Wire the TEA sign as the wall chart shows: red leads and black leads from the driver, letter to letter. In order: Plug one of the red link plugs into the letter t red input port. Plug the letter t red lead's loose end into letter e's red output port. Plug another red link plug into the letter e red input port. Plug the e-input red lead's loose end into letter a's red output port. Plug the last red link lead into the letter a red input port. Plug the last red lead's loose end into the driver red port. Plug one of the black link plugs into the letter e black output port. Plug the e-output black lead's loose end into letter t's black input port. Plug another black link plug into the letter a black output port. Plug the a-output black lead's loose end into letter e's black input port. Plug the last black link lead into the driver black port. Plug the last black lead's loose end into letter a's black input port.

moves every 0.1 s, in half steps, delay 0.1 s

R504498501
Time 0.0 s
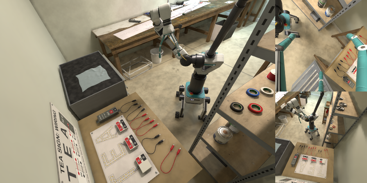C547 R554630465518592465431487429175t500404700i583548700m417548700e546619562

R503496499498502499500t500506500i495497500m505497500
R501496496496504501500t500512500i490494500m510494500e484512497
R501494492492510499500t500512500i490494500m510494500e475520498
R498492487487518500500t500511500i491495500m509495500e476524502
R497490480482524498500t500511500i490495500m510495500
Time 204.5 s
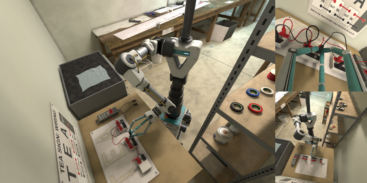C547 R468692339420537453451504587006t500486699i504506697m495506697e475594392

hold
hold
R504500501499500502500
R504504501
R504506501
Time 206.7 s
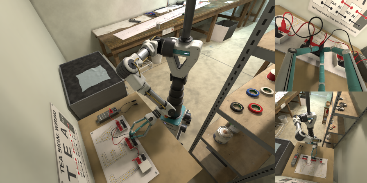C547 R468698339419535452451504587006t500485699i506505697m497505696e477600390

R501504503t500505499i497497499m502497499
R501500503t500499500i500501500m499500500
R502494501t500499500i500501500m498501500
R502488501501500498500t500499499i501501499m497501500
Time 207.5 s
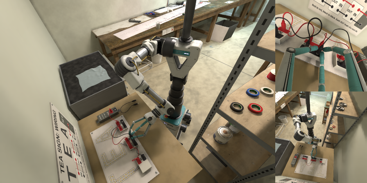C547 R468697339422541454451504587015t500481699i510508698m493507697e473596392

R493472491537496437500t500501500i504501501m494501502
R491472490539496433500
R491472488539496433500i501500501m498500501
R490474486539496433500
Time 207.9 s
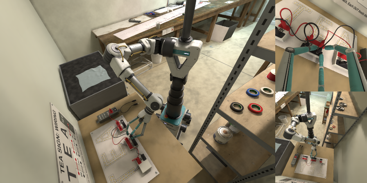C547 R467696339442574465451502587027t500479699i517510699m483510699e456586409

R489476483539496431500i501500500
R488478485537494432500
R490482488532496441500
R493486491522496455500t500502500i498499500m503498500
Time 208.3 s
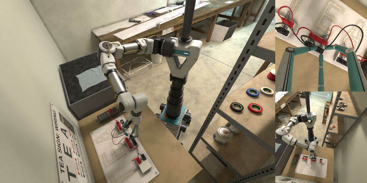C547 R468693338477596485450502587028t500480699i518510699m483510700e445590422

R498492493514498473500t500508500i493496500m508496500e494528500
Rt500504500i498499500m502499500
Rt500505499i493496498m507496498
Rt500502500i498499500m502498500
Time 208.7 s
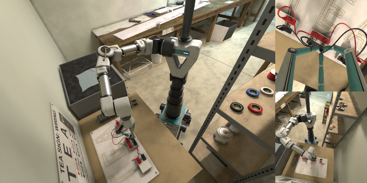C547 R468692337498600495449503586016t500485699i513508699m488507700e443596423

Rt500504500i497498500m504498500
Rt500503501i498499501m502499501
Rt500504500i497498500m500501500
Rt500505498i493496498m508495497
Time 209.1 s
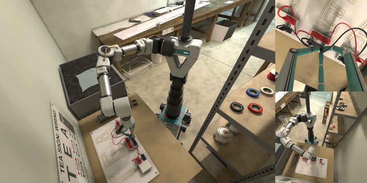C547 R468692337498600495449503586009t500489699i510506699m491505700e443596423

Rt500507497i491495497m511494496
Ri491495496m511493496
Rt500507498i490495496m512494496
Rt500508497i489494495m513493495
Rt500509497i488493495m514492494
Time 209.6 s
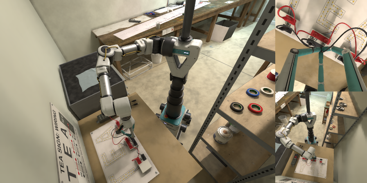C547 R468692337498600495449503586003t500493698i508504699m493504699e443596423

Rt500510496i486493494m515492493
Ri486493494m516491493
Rt500511496i485492493m517491493
R503502503t500512495i483491492m519490491
R502506505t500513495i482490492m520489491
R502512505i481490492
R503520503t500515494i478488490m523487489
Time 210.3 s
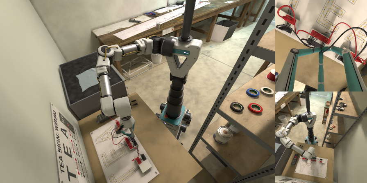C547 R468692337498600495449503586002t500493698i508503698m493504699e442596423

R503524503t500516493i477488489m524486488
R501528503t500517493i476487488m525486488
R499528502t500518492i474487487m526485487
Rt500519492i473486486m527484486
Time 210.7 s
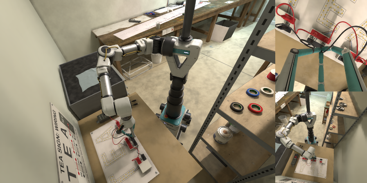C547 R468694338498600495449504586002t500494697i508503698m494504698e442597423

Rt500520492i472485486m529483486
Rt500521491i470485485m530483485
Rt500522490i469484484m531482484
R501516503
R502508501t500515494i477489489m523487489
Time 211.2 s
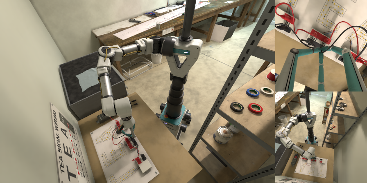C547 R468694338498600495449504586002t500494697i508503698m494504698e442597423

R502500501500500500500t500502499i492497497m507496497
R502496501t500489502i507506501m492505501
R504494501t500492503i505505502m494504502
R504490501t500487502i510508502m489507502
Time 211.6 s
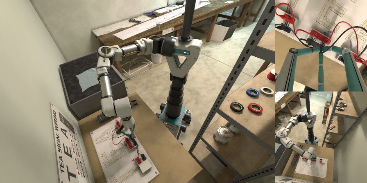C547 R468694338498600495449503586010t500488698i510505698m490505698e442597423

R504486501i508505501
R503482503t500495500i505503500
R503476503t500500499i501500500m499500500
R503466514t500501500
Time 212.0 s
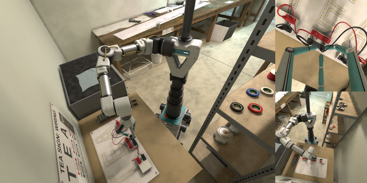C547 R468692338498600495449504586031t500478700i519511700m481511700e442596423

R504458529500502500500m501499500
R504458559500504500500t500505498i492496497m508495497
R504464589502508501500t500501500i498499500m502499500
R504478620503510499500e460478594
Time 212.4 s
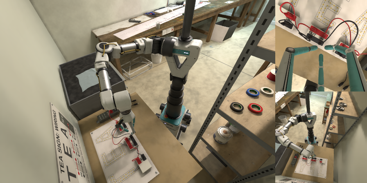C547 R468686344498600494451504587021t500482698i514509698m486508698e440593428

R503494641503512499500m497502501
R505508653505512498500
R506518655505512498500i501500500
R506524655505512498500e469516623
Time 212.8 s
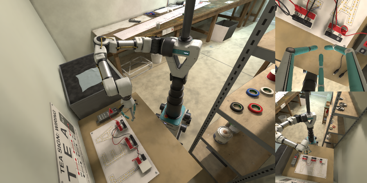C547 R469685368498600495457503590025t500480700i516509700m484509699e433590446

R506530655505512498500
R507530653504512499500
R508532651504512499500
R506532644504510499500e493564640
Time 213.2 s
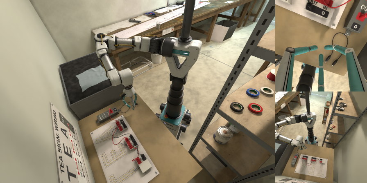C547 R470690395499600497463503593026t500480700i517509700m483509699e428593469

R506534632505510498500
R504534608504508499500
R505534580504506499500
R503526550
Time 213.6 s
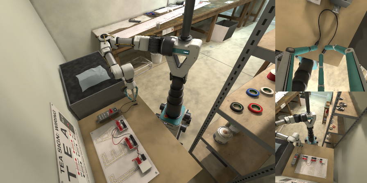C547 R471697417500600498469501595026t500480700i517509700m483509699e428604492

R503518527502502501500
hold
hold
hold
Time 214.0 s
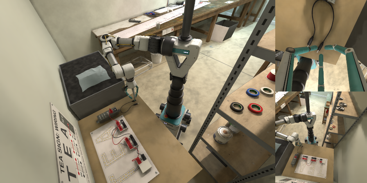C547 R471700422500600499470500595026t500480700i517509700m483509699e430607498

hold
R502506501
R502514501
R502524501
R502530501e501518503
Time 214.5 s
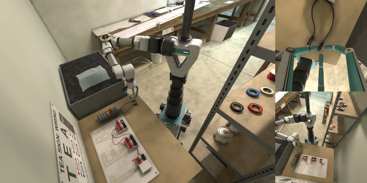C547 R471701422500600500470500595026t500480700i517509700m483509699e429607498

R504530501e501520504
R502524501500498500500
R504514501
hold
